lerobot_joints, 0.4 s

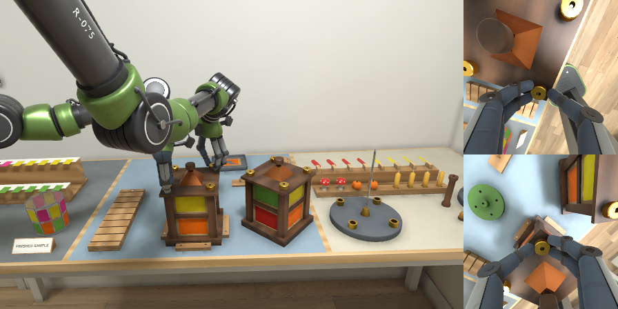R joints -17 22 69 35 -77 109, 588 -15 194, -1 -5 -100, -10 -99 5, 22, tips 0 -20 144, 12 19 146, -12 20 146. L joints -25 5 92 37 -103 85, 421 -4 194, 3 4 -100, -61 -79 -5, 21, tips 0 19 145, 12 -20 146, -12 -20 147. Torso joints 844. Base. Camera -34 -633 624, 69 60 -42, 64 -77 -4
{"right_j1.pos": -16.5, "right_j2.pos": 22.3, "right_j3.pos": 68.8, "right_j4.pos": 34.6, "right_j5.pos": -77.5, "right_j6.pos": 108.9, "right_grip.pos": 17, "right_thumb_x.pos": 0.0, "right_thumb_y.pos": -19.5, "right_thumb_z.pos": 144.5, "right_index_x.pos": 11.5, "right_index_y.pos": 19.1, "right_index_z.pos": 145.9, "right_middle_x.pos": -11.5, "right_middle_y.pos": 19.5, "right_middle_z.pos": 146.3, "left_j1.pos": -25.4, "left_j2.pos": 5.0, "left_j3.pos": 92.3, "left_j4.pos": 37.0, "left_j5.pos": -103.0, "left_j6.pos": 84.9, "left_grip.pos": 17, "left_thumb_x.pos": 0.0, "left_thumb_y.pos": 18.9, "left_thumb_z.pos": 144.7, "left_index_x.pos": 11.5, "left_index_y.pos": -19.5, "left_index_z.pos": 146.2, "left_middle_x.pos": -11.5, "left_middle_y.pos": -19.8, "left_middle_z.pos": 146.7, "t1.pos": 843.6, "forward.pos": 0.0, "left.pos": 0.0, "turn_left.pos": 0.0}

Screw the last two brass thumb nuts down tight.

{"right_j1.pos": -17.3, "right_j2.pos": 34.2, "right_j3.pos": 49.5, "right_j4.pos": 30.0, "right_j5.pos": -106.6, "right_j6.pos": 54.9, "right_grip.pos": 21, "right_thumb_x.pos": 0.0, "right_thumb_y.pos": -22.3, "right_thumb_z.pos": 145.0, "right_index_x.pos": 11.5, "right_index_y.pos": 21.1, "right_index_z.pos": 145.9, "right_middle_x.pos": -11.5, "right_middle_y.pos": 20.7, "right_middle_z.pos": 146.3, "left_j1.pos": -28.4, "left_j2.pos": -3.4, "left_j3.pos": 101.7, "left_j4.pos": 23.1, "left_j5.pos": -68.9, "left_j6.pos": 140.0, "left_grip.pos": 20, "left_thumb_x.pos": 0.0, "left_thumb_y.pos": 21.2, "left_thumb_z.pos": 144.7, "left_index_x.pos": 11.5, "left_index_y.pos": -20.5, "left_index_z.pos": 146.2, "left_middle_x.pos": -11.5, "left_middle_y.pos": -20.5, "left_middle_z.pos": 146.5, "t1.pos": 843.6, "forward.pos": 0.0, "left.pos": 0.0, "turn_left.pos": 0.0}
